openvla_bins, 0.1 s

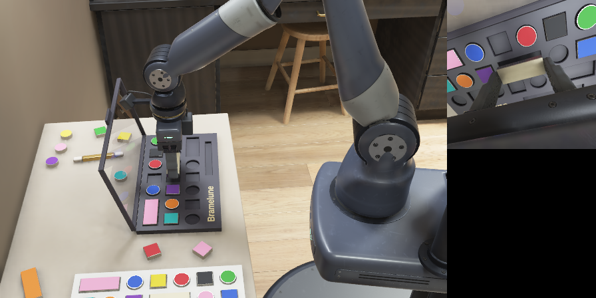R -106 25 1132, 1 77 64, -4 -64 77, 66. Base. Camera 781, -1 -77 -64

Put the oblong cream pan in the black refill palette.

128 130 130 128 128 128 140 128 128 128
